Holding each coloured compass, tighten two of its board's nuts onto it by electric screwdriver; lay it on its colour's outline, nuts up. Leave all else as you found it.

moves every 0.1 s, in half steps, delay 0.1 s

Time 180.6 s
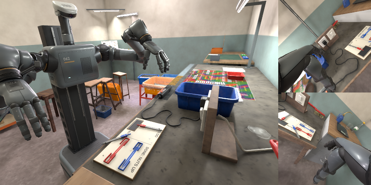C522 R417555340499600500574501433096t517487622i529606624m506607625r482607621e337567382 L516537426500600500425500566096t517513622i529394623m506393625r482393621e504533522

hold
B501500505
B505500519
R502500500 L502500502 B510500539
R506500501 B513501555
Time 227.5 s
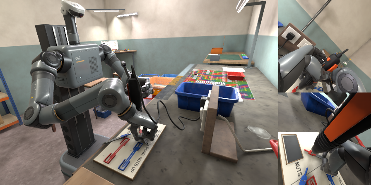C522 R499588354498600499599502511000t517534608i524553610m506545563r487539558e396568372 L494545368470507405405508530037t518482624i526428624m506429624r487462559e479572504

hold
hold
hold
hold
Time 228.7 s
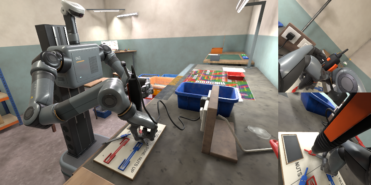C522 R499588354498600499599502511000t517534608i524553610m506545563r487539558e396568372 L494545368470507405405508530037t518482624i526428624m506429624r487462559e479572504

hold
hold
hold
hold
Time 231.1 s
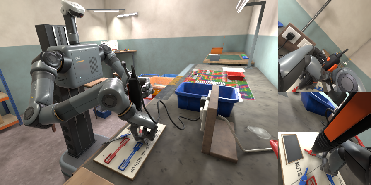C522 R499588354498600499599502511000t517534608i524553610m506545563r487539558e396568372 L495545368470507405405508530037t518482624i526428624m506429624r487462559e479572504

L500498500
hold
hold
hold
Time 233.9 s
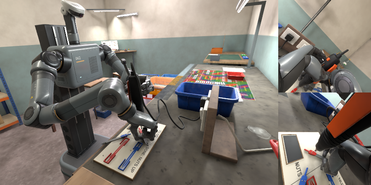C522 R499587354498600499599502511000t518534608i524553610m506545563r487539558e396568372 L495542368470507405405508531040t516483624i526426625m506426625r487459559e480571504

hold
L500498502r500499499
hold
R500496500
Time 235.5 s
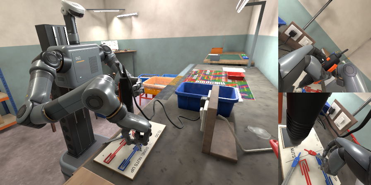C522 R493582343498600499599502512000t518534608i524553610m506545563r487539558e393564369 L486545371470505405405505530040t517483624i526426625m506426625r486458557e476576507

Lr500502501
Lt502481497i499509499m500509498
hold
Lr500502501
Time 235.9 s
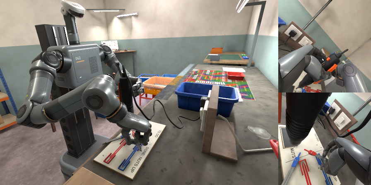C522 R493582343498600499599502511000t518534608i524553610m506545563r487539558e393564369 L486544371470505405405505530041t517483624i526426625m506426625r487459558e476576507

Li499509498
Lr500502501
hold
hold
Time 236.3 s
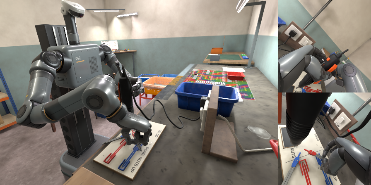C522 R493582343498600499599502511000t518534608i524553610m506545563r487539558e393564369 L486544371470505405405505530041t517483624i526426625m506426625r487462559e476576507

hold
L498496502500500502500
L496496502500500504500
L496496502500500504500
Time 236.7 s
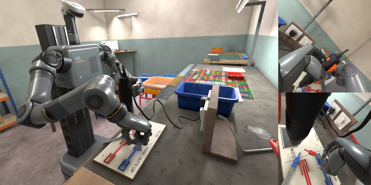C522 R493582343498600499599502511000t518534608i524553610m506545563r487539558e393564369 L486544372470504405405504530041t517483624i526426625m506426625r487462559e476576507

L496496500500500504500
L498496500
hold
hold
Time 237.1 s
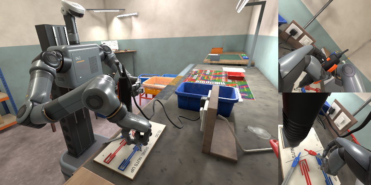C522 R493582343498600499599502511000t518534608i524553610m506545563r487539558e393564369 L485544371470504405405502530041t517483624i526426625m506426625r487462559e476576506

L498500504
L496502504
L496502504
L498502502
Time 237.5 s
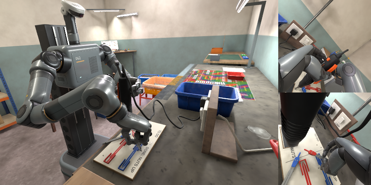C522 R493582343498600499599502511000t518534608i524553610m506545563r487539558e393564369 L485545372470504405405502530041t517483624i526426625m506426625r487462559e475577507

hold
hold
hold
hold
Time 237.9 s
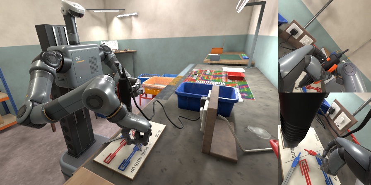C522 R493582343498600499599502511000t518534608i524553610m506545563r487539558e393564369 L485545372470504405405502530041t517483624i526426625m506426625r487462559e475577507

L498498500
L498500500
L498502500
L498502502e500500502
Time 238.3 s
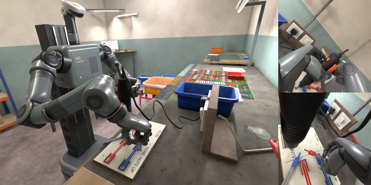C522 R493582343498600499599502511000t518534608i524553610m506545563r487539558e393564369 L485546372470504405405502530041t517483624i526426625m506426625r487462559e475577507

L500502502e500500502
L500502502e500500502
Le498502500
L498502500
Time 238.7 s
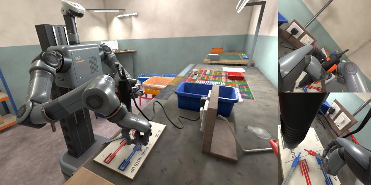C522 R493582343498600499599502511000t518534608i524553610m506545563r487539558e393564369 L485547372470504405405502530041t517483624i526426625m506426625r487462559e474577507

hold
L500498502
hold
hold
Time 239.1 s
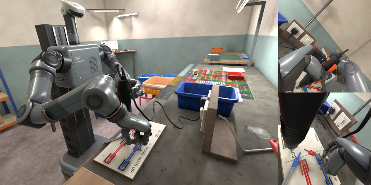C522 R493582343498600499599502511000t518534608i524553610m506545563r487539558e393564369 L485547372470504405405502530041t517483624i526426625m506426625r487462559e474578507

hold
hold
hold
hold
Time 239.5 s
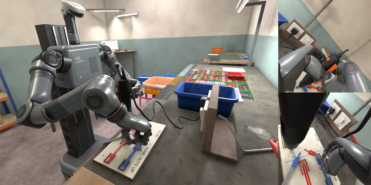C522 R493582343498600499599502511000t518534608i524553610m506545563r487539558e393564369 L485547372470504405405502530041t517483624i526426625m506426625r487462559e474578507

L500496500
L498490500
L498484502
L498482502
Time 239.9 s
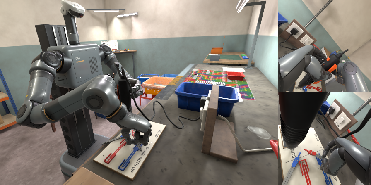C522 R493582343498600499599502511000t518534608i524553610m506545563r487539558e393564369 L484546372470504405405502530041t517483624i526426625m506426625r487462559e474577507

L500486502
L500490500
hold
hold
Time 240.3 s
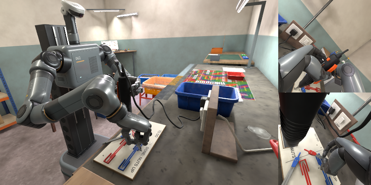C522 R493582343498600499599502511000t518534608i524553610m506545563r487539558e393564369 L485544372470504405405502530041t517483624i526426625m506426625r487462559e475576506

hold
L502500502
L504502502
L504504502
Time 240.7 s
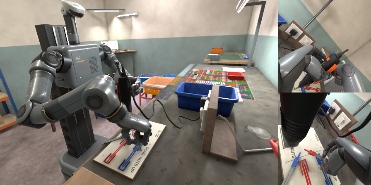C522 R493582343498600499599502511000t518534608i524553610m506545563r487539558e393564369 L485544372470504405405502530041t517483624i526426625m506426625r487462559e475577507

L500504500
hold
hold
L500498502
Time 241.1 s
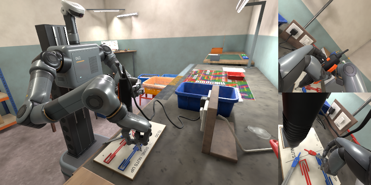C522 R493582343498600499599502511000t518534608i524553610m506545563r487539558e393564369 L485545371470504405405502530041t517483624i526426625m506426625r487462559e475577507

hold
hold
hold
hold
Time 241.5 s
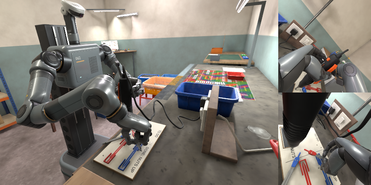C522 R493582343498600499599502511000t518534608i524553610m506545563r487539558e393564369 L485545372470504405405502530041t517483624i526426625m506426625r487462559e475577507

hold
hold
L498500500
L498502500
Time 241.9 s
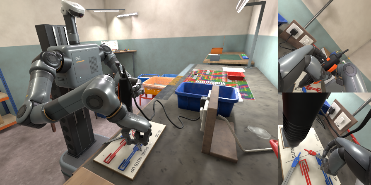C522 R493582343498600499599502511000t518534608i524553610m506545563r487539558e393564369 L485545372470504405405502530041t517483624i526426625m506426625r487462559e475577507

L500502502
L500502502
hold
L498502500
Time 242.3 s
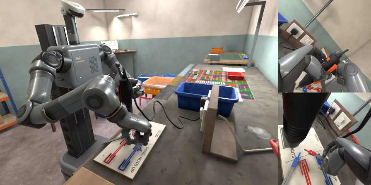C522 R493582343498600499599502511000t518534608i524553610m506545563r487539558e393564369 L485546372470504405405502530041t517483624i526426625m506426625r487462559e474578507

L498502500
L498502502
L500498502
hold
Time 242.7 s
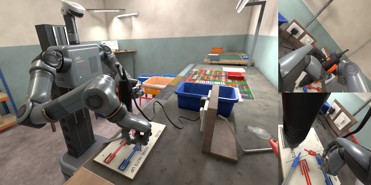C522 R493582343498600499599502511000t518534608i524553610m506545563r487539558e393564369 L485547372470504405405502530041t517483624i526426625m506426625r487462559e473578507

hold
hold
hold
hold
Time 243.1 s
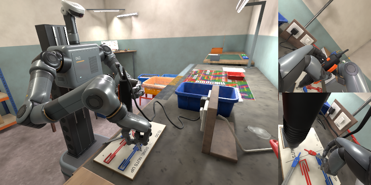C522 R493582343498600499599502511000t518534608i524553610m506545563r487539558e393564369 L485547372470504405405502530041t517483624i526426625m506426625r487462559e474578507

hold
L498496500
L498490500
L498484502
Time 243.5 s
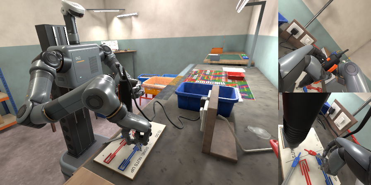C522 R493582343498600499599502511000t518534608i524553610m506545563r487539558e393564369 L485546371470504405405502530041t517483624i526426625m506426625r487462559e474578507

L500482502
L500486502
L500490502
hold
